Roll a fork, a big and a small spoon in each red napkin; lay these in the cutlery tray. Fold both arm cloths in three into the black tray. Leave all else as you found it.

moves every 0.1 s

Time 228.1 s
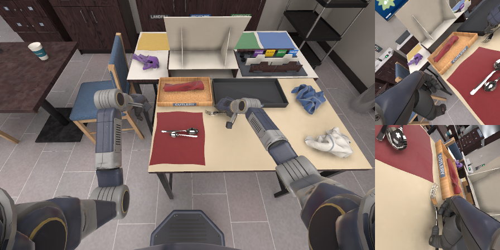C556 R553677391524593529422500563017t517525607i518569608m506544575r490540566l479539559e581617287 L453646365500600500481500402037t515479625i521427625m504427625r487427622l473424609e447630271 E500556

hold
hold
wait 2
R500499498499501501500
R501499496499502502500
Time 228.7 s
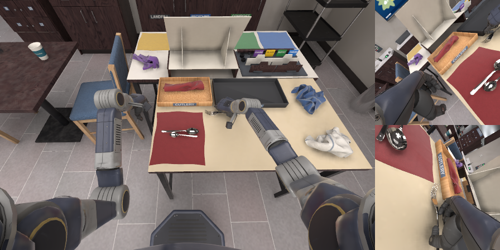C556 R553677390523593528423500564017t517525607i518569608m506544575r490540566l479539559e581617287 L453646365500600500481500402037t515479625i521427625m504427625r487427622l473424609e447630271 E500556

R502499495499503502500
R502499495498504502500
R501498496498504502500t500501500
R501499496498504502500
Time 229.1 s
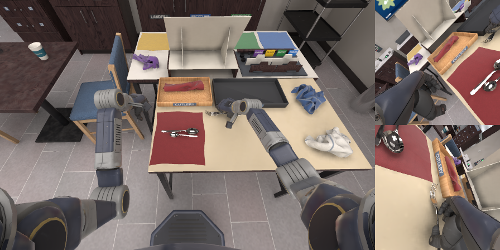C556 R553677389522594524427499568017t517525607i518569608m506544575r490540566l479539559e581618286 L453646365500600500481500402037t515479625i521427625m504427625r487427622l473424609e447630271 E500556

R501500495498505502500i499499499
R501500495497508503500
R500499495497511504500
R498499496497514505500t500503499i500497499m500499498r500500499l500500499
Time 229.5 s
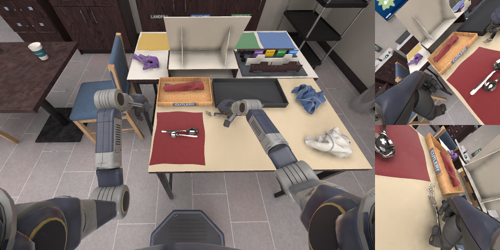C556 R554677387520596517437499577016t517525607i517568607m506544575r490540566l479539559e581619285 L453646365500600500481500402037t515479625i521427625m504427625r487427622l473424609e447630271 E500556

R498499497497515506500i500496499m500500497r500500497l500500497
R498499496497515506500t500501500i500499500m500499500r500500501l500500501
R498500496497516506500t500502500i500498500m500500499r500501500l501500500
R499500496497516506500t500499500i500500501m500500501r500500502l501500502
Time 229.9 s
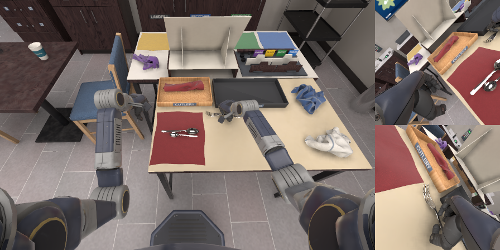C556 R553677386514598510454498589012t517528606i517566607m506543573r490540565l478539559e578621283 L453646365500600500481500402037t515479625i521427625m504427625r487427622l473424609e447630271 E500556

R499499496497516506500t500501499i500497499m500500499r500500499l500500499
R498500496497515506500t500502499m500500497r500500497l500500497e497500501
R498500497497515506500i501497499l501500497
R499499499498514505500t501503500i501497500m500500497r500500497l501501498
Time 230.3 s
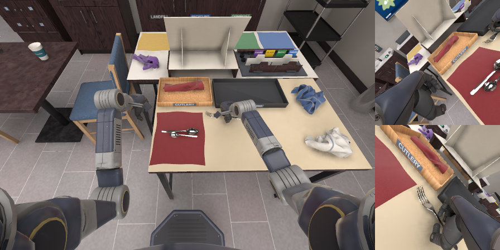C556 R552678384507600502476499597009t517530605i518563606m506543570r490540563l479539556e576622282 L453646365500600500481500402037t515479625i521427625m504427625r487427622l473424609e447630271 E500556

R499499500499512504500i500498500m500500497r500500497l501501498
R499500502499510503500t501503500i500497500m500500497l500500498
R499500503499509503500t500499501i499502501m500500506r500501504l500499504
R499499502500507502500
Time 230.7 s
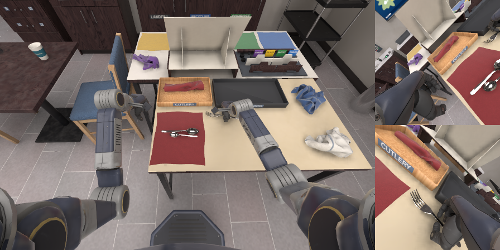C556 R551678385501600500494500600006t518532606i518562607m506543571r490540563l479539557e574622283 L453646365500600500481500402037t515479625i521427625m504427625r487427622l473424609e447630271 E500556

R499499501500505501500
R499499500500503501500r500500502
Rr500499501
hold
hold
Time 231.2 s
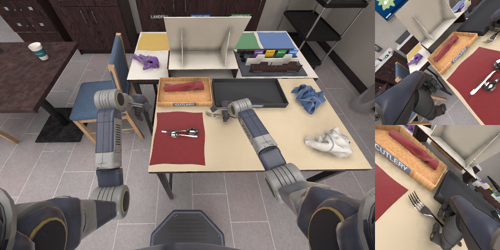C556 R551678386500600500498500600008t518531606i518564607m506543574r490540566l479539559e573622284 L453646365500600500481500402037t515479625i521427625m504427625r487427622l473424609e447630271 E500556

R500500498500503500500t500501500i500499500
R500500498500506500500t500504499i500497499m500500498r500500498l500500498
R500500498501507499500t500501500i500499500m500501500r499500500l500500501
R500499499501506499500t500502499i500498499m500500499r500500499l500500499
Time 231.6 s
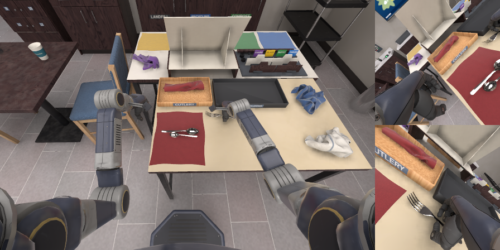C556 R551678385500600500505500600005t518533606i518562607m506543573r490540565l479539559e572623283 L453646365500600500481500402037t515479625i521427625m504427625r487427622l473424609e447630271 E500556

R500499499500504500500t500499500i500499500m500500501r500500501l500500501
Rt500502499i500497499m500500499r500500499l500500499
Rt500500501i500499501m500500501r500500501l500500501
Rt500501500i500499500r500501500
Rt500502501i500497501r500500501
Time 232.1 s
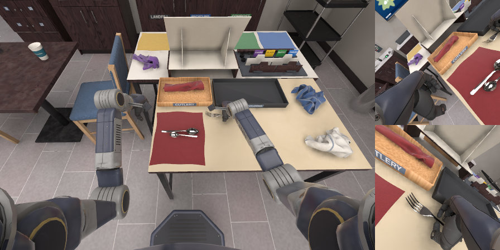C556 R551678386500600500508500600004t518533606i518561607m506543573r490540566l478539559e572623284 L453646365500600500481500402037t515479625i521427625m504427625r487427622l473424609e447630271 E500556

Rt500504500i501495500
hold
Ri501495500
Rt500502500i500495500
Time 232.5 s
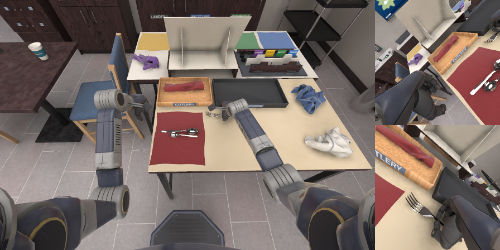C556 R551678386500600500508500600000t518537606i519556608m506543574r490540566l478539560e572623284 L453646365500600500481500402037t515479625i521427625m504427625r487427622l473424609e447630271 E500556

Rt500498499i500499499
Rt500501498i500498497m500500498r500501498l501500498
Rt501503497i501497497m500500497r500500497
Rt500503499i500498499m500500497r500500497l501500497
Rt500503499i500497499m500500497r500500497
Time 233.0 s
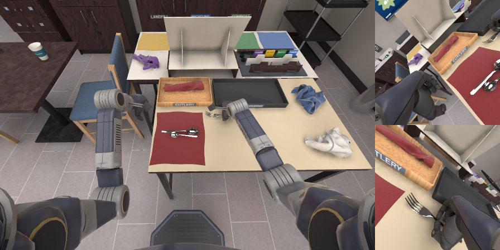C556 R551678386500600500508500600000t518537605i519554607m506543572r490540564l479539558e572623284 L453646365500600500481500402037t515479625i521427625m504427625r487427622l473424609e447630271 E500556

Rm500500497r500500497l501500497
Rt501504499m500500497r500500497
Rm500500497r500500497l500500498
Ri501496499m500500497r500500497l500500498
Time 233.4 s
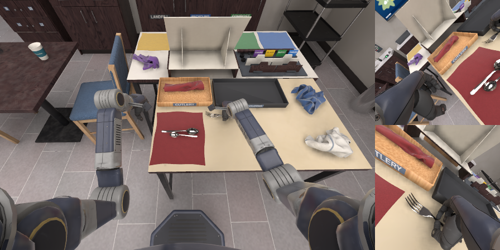C556 R551678386500600500508500600000t518537605i519554607m507543568r490540560l479539554e572623284 L453646365500600500481500402037t515479625i521427625m504427625r487427622l473424609e447630271 E500556

R500499499
R500498498i501496498m500500497r500501498l500501498
R500496498
R500493499t500503498i500497498m500501499r499502500l500501500
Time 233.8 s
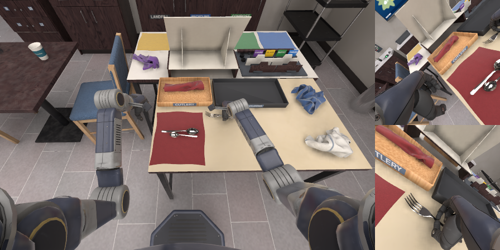C556 R551677385500600500508500600000t518537606i519554608m507543564r490541557l479540552e572623283 L453646365500600500481500402037t515479625i521427625m504427625r487427622l473424609e447630271 E500556

R500492499
R500491498
R497490497t500505499i501496498m500501499r500501499l500501499
R494490495
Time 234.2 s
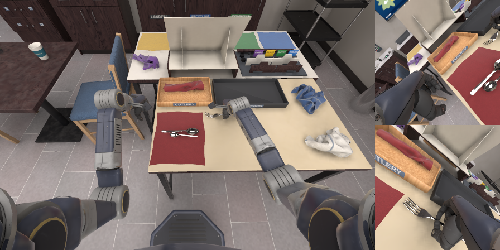C556 R551674385500600500508500600000t518537606i519554608m507544564r490542558l478540552e572623283 L453646365500600500481500402037t515479625i521427625m504427625r487427622l473424609e447630271 E500556

R490488494500499500500
R488488492499498500500
R487487492500498500500
R486487492500498500500
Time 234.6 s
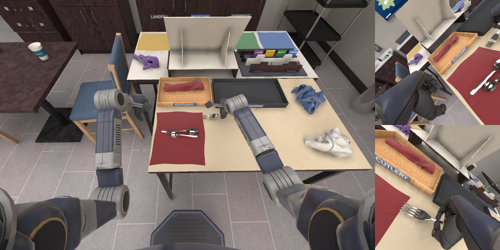C556 R546669382500600500506500600000t517537607i519554608m507545563r490542557l478541551e571624282 L453646365500600500481500402037t515479625i521427625m504427625r487427622l473424609e447630271 E500556

R484488491500498500500
R482490490500497500500
R479493489500497500500
R475495488500497500500
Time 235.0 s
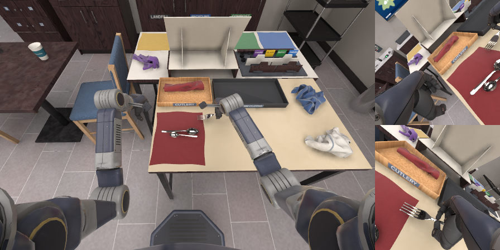C556 R538665378500600500502500600000t517537607i519554608m507545563r490542557l478541551e570625281 L453646365500600500481500402037t515479625i521427625m504427625r487427622l473424609e447630271 E500556

R472497487500497500500e496501501
R470499486500497500500t501504497r500501499e496501501
R469500485500497500500
R469500485500497500500
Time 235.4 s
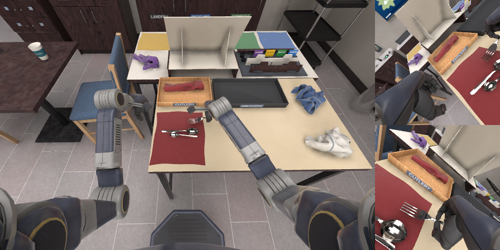C556 R525664373500600500498500600000t517537606i519554608m507545563r490543556l478541551e568625280 L453646365500600500481500402037t515479625i521427625m504427625r487427622l473424609e447630271 E500556

R470500486499497500500
R469500486
R469499486500497500500
R469500486500497501500
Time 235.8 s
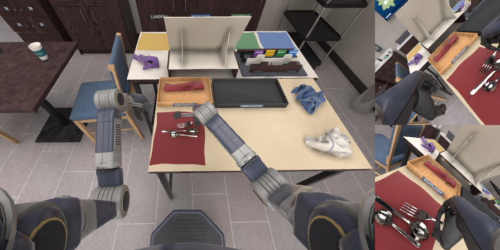C556 R512664367501600499494501600000t517537606i519554608m507545563r490543556l478541551e564626281 L453646365500600500481500402037t515479625i521427625m504427625r487427622l473424609e447630271 E500556

R470500486500497501500
R472501487500497500500
R477502489
R482505491500498500500
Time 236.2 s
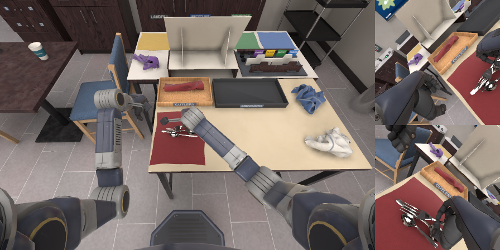C556 R500665362500600499490501600000t517537606i519554608m507545563r490543556l478541551e560625282 L453646365500600500481500402037t515479625i521427625m504427625r487427622l473424609e447630272 E500556

R487508493
R491509494
R493509495
R494508496
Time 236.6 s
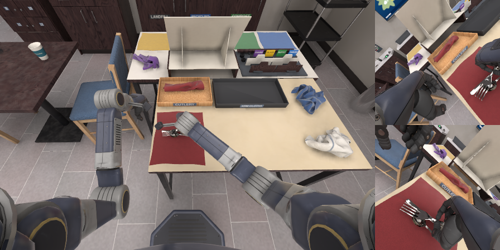C556 R495669359500600499489501599000t517537606i519554608m507545563r490543556l478541551e558625282 L453646365500600500481500402037t515479625i521427625m504427625r487427622l473424609e447630271 E500556

R496506497
R498503498
R499501498
hold
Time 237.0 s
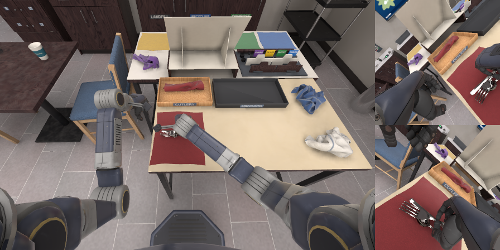C556 R493671358500600499489501599000t518537606i519554608m507545563r490543556l478541551e557626282 L453646365500600500481500402037t515479625i521427625m504427625r487427622l473424609e447630271 E500556

hold
hold
R501500499501502500500
R501501500501505500500
R501502499501506500500
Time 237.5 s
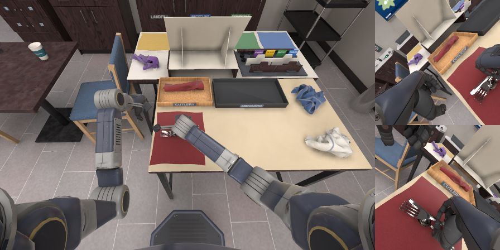C556 R493672359500600500493500600000t518537606i519554608m507545563r490543556l478541551e557626282 L453646365500600500481500402037t515479625i521427625m504427625r487427622l473424609e447630272 E500556

R501502499501506500500
R501504499500504500500
R501504500500502500500
R501503499
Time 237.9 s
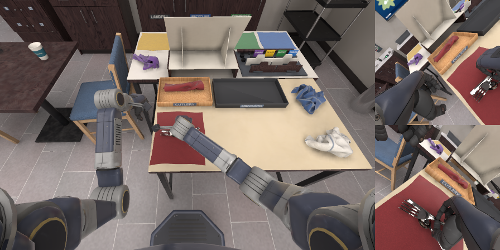C556 R494673359500600501498499600000t518537606i519554608m507545563r490543556l478541551e556626282 L453646365500600500481500402037t515479625i521427625m504427625r487427622l473424609e448630272 E500556

hold
R500501499
R500500499
hold
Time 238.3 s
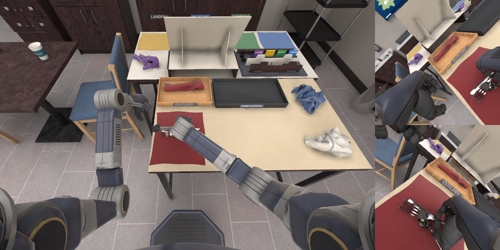C556 R494674359500600501498499600000t518537606i519554608m507545563r490543556l478541551e556626282 L453646365500600500481500402037t515479625i521427625m504427625r487427622l473424609e447630272 E500556

hold
hold
Rt501503498i500498499
Rt500501500i500499500
Rt500499500i500501500
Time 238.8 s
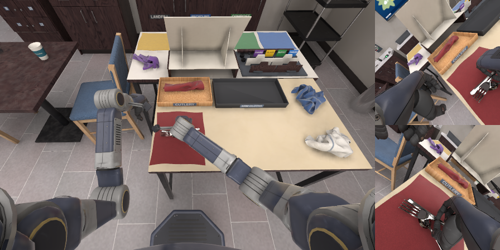C556 R494674359500600501498499600000t517537606i519554608m507545563r490543556l478541551e556626282 L453646365500600500481500402037t515479625i521427625m504427625r487427622l473424609e447630272 E500556

Rt500497500i500503500
Rt500496500i500504500
Rt500493500i499509500m500499502r500499502l500500502
Ri499508500m500499506r500498503
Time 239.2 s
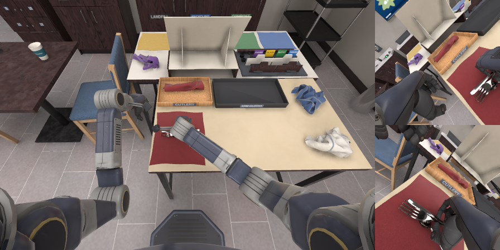C556 R494674359500600501498499600004t517532606i519559608m507545564r490543557l478541552e556626282 L453646365500600500481500402037t515479625i521427625m504427625r487427622l473424609e447630272 E500556

Ri499506500r500497504l501498505
Rm500500506r500497504l500499503
Rm500500505r500498504l500500503
Rm500500504r500500502l501499504
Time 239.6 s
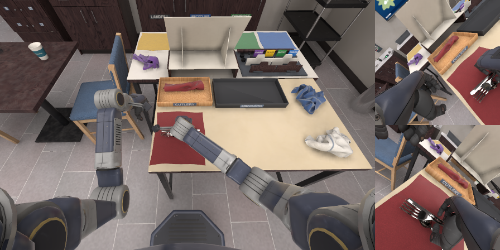C556 R494674359500600501498499600010t517529606i518565608m507544571r490539562l478540556e556626282 L453646365500600500481500402037t515479625i521427625m504427625r487427622l473424609e447630272 E500556

Rm500500503r500500502l501499503
Rr500500502
Rr500500502l500500501
hold
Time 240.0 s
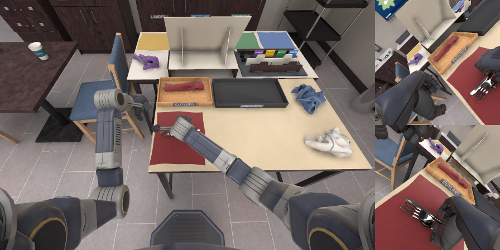C556 R494674359500600501498499600010t518529606i518565608m507544574r490539565l479539559e556626282 L453646365500600500481500402037t515479625i521427625m504427625r487427622l473424609e447630272 E500556

Rr500501501
Rr500501501
R500498499
R500495499e502498504
R500492499
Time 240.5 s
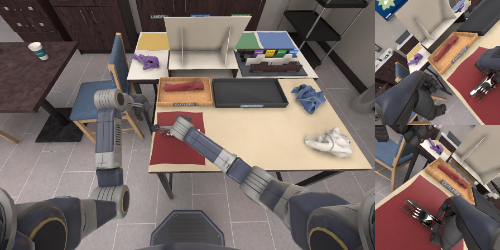C556 R494672359500600501498499600010t518529606i518565608m507544574r490540566l479539560e556625282 L453646365500600500481500402037t515479625i521427625m504427625r487427622l473424609e448630272 E500556

R501489500
R501488499
R502487500499500500500
R504487502499499500500 L502500500
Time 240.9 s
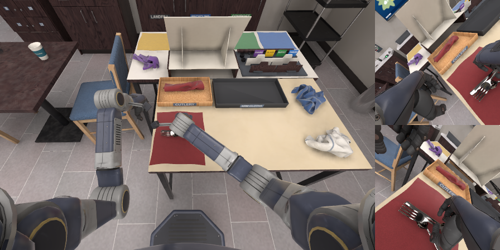C556 R494668359500600500498500600010t518529606i518565608m507544574r490540566l479539560e556625283 L453646365500600500481500402037t515479625i521427625m504427625r487427622l473424609e447630272 E500556

R509487504500498501500t500498500i500501500 L504501502
R516488508500497501500 L507502504
R521490511500496500500t499498500i499502500 L510503506
R524490514500495500500i499502500 L511504508
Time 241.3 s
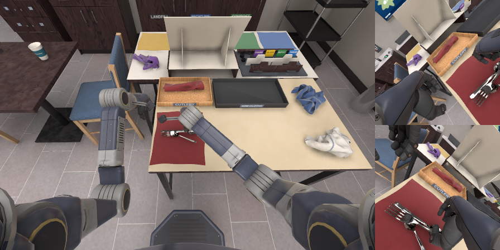C556 R500663363500600500494500600013t517527606i518566608m507544574r490540566l479539560e560625283 L455647367501600500481500402037t515479625i521427625m504427625r487427622l473424609e448629273 E500556

R526490515500495500500t500498500i500503500 L511505508
R526489515500495500500i500502500 L512505508
R526489514500495500500t500497500i500502500 L512504508
R524490514500495500500t500498500 L510504507
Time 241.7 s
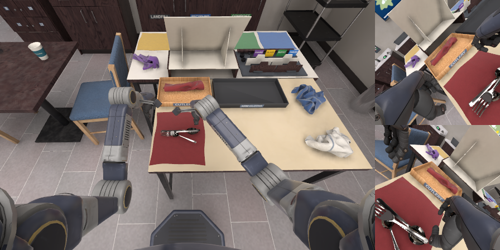C556 R512658370500600500485500599017t517525606i517569608m507544574r490540566l479539560e564624284 L460650372500600500481500402037t515479625i521427625m504427625r487427622l473424609e449628275 E500556

R521492512500495500500e512495506 L509503506
R516494508e509495505 L507502504
R510495505501498500500 L504501503
hold
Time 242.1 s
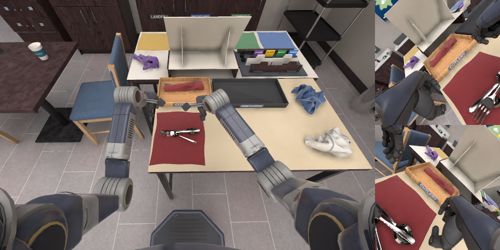C556 R518656374500600500481500598018t517524606i517570608m507544574r490540566l479539560e568623285 L463651374500600500481500402037t515479625i521427625m504427625r487427622l473424609e449628277 E500556

R501499499500500500500 L500500499
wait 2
Ri500501500
Rt500497505i499505506m499500505r500500501
Rt501487514i500516515m499503522r499499515l501498506
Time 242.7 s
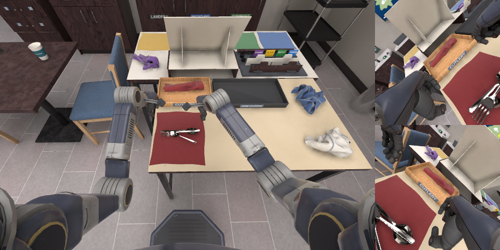C556 R518656374500600500481500598022t517522610i516574613m506543578r490540567l479539560e568623285 L463651374500600500481500402037t515479625i521427625m504427625r487427622l473424609e449628277 E500556

Rt501475517i501528516m498526543r498510540l501502528
Rt498471511i503525509m498549542r496544552l497527546
Rt498479503i504514501m499557525r498559537l491562535
Rt498490499i503507499m500532507r500551513l492556514
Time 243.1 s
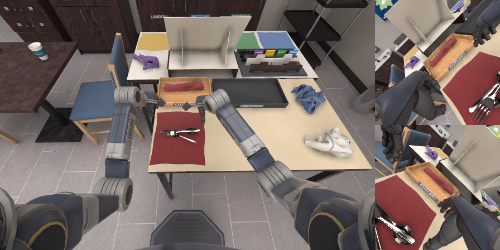C556 R518656374500600500481500598094t516491624i520602625m504597626r487588623l473582610e568623285 L463651374500600500481500402037t515479625i521427625m504427625r487427622l473424609e449628277 E500556

Rt499495499m500517500r501524500l498531496
Rr500512498l500512494
Rl501507496
Rl500506497
